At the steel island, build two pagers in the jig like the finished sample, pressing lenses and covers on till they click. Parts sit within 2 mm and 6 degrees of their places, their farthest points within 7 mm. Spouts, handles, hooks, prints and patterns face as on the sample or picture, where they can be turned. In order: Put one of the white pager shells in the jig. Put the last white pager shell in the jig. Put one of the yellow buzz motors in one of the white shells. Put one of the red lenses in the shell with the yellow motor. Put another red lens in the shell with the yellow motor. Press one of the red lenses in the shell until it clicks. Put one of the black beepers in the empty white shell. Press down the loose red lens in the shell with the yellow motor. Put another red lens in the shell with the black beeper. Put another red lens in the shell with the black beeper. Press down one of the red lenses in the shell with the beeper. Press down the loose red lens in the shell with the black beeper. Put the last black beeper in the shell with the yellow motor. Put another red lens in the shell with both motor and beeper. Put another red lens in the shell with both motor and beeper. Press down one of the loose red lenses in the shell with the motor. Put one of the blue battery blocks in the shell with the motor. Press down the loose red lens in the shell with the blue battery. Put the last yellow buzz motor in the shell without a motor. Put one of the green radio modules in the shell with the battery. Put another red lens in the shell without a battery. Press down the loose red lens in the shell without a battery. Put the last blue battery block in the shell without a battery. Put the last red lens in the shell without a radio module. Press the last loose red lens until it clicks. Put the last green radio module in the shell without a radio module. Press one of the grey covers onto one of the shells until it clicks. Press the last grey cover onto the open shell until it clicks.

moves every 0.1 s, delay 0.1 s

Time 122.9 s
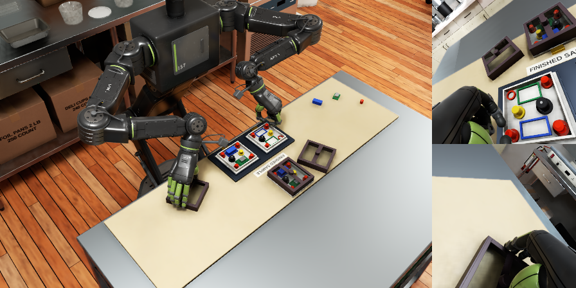C547 R481778459500600500466500406096t515486622i521605624m504606625r487604622l472600605e416715471 L551775534500600500412500548002t517466607i519442609m506457573r490460564l479461558e588711593

Li500506499
hold
Lt500498500
Lt500497500i500501500
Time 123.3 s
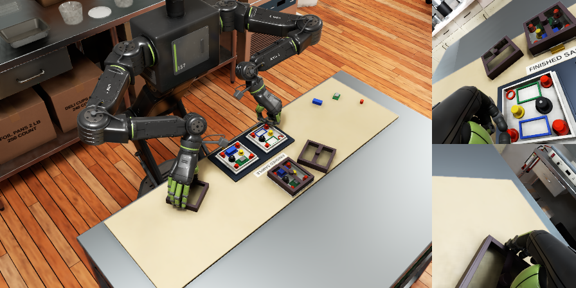C547 R481778459500600501466501406096t515487623i521606624m504606625r487605621l472598606e416715471 L551776534500600500412500548000t517464607i519448608m506456574r490460566l479461560e588712593

L500500501t500496500
L500501501t500495500
L500504501t500499499
L500507501t501494496i501507496m500500499r500500499l500500499e500501499
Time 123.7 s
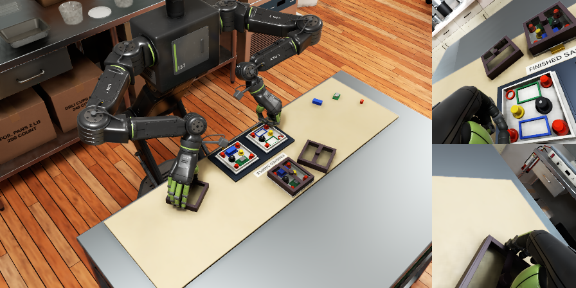C547 R481778459500600500466500406096t515488623i521606624m504606626r487605621l472598605e416715471 L551776534500600500412500548000t517460607i519448608m506456574r490460566l479461560e588712593

L500510501t502486491i503514490m500500497r500500497l500500498
L500512502t504479487i505519486l501500497
L501514502m500500497r500500497
L501516502m500500497r500500497l501499497
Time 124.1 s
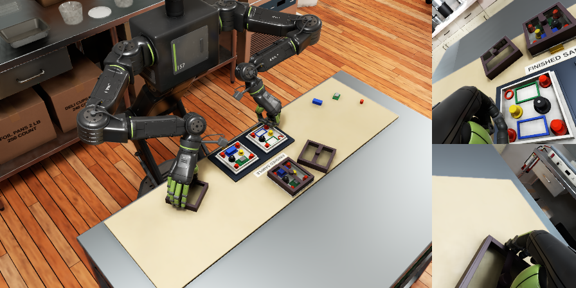C547 R481778460500600500466500406096t515488623i521606624m504606626r487605621l472598605e416715471 L551777534500600499412501548000t517460604i520449606m506456572r490460563l479461558e588712593

Rt498508502r501497501l500502499 L501516502t504480488m500500497
L501516502i504518488m500500497r500500497l500500498
Lm500500497r500500497l500500498
Lm500500497l500500498
